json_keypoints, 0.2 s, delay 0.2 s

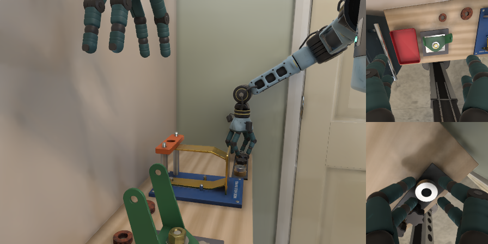R 375 -531 36, 0 0 -100, -68 -73 0, 32, tips 18 -24 131, 19 24 131, -19 25 131, -19 -24 131. L 428 141 379, 0 0 -100, 0 -100 0, 112, tips 19 66 131, 19 -66 131, -19 -66 131, -19 66 131. Base. Camera 227 471 349, 35 -91 -20, -93 -36 1
{"right": {"points": [374.4, -530.5, 155.5, 392.5, -511.9, 35.5, 356.8, -550.2, 35.6], "thumb": [18.4, -24.2, 131.2], "index": [18.6, 24.3, 131.0], "middle": [-18.6, 24.8, 130.9], "ring": [-18.6, -23.9, 130.7]}, "left": {"points": [428.3, 140.8, 498.6, 428.1, 75.1, 378.6, 428.0, 206.8, 378.7], "thumb": [18.6, 66.1, 131.0], "index": [18.6, -66.1, 131.0], "middle": [-18.6, -66.1, 131.0], "ring": [-18.6, 66.1, 131.0]}, "base": [0.0, 0.0, 0.000]}

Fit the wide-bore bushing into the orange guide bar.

{"right": {"points": [374.2, -530.6, 155.7, 387.9, -516.8, 35.7, 361.1, -545.5, 35.7], "thumb": [18.4, -16.8, 131.3], "index": [18.6, 17.4, 131.0], "middle": [-18.6, 18.3, 130.9], "ring": [-18.6, -18.4, 130.7]}, "left": {"points": [428.1, 140.9, 498.7, 428.0, 75.1, 378.7, 427.9, 206.8, 378.7]}, "base": [-0.1, 0.0, 0.000]}
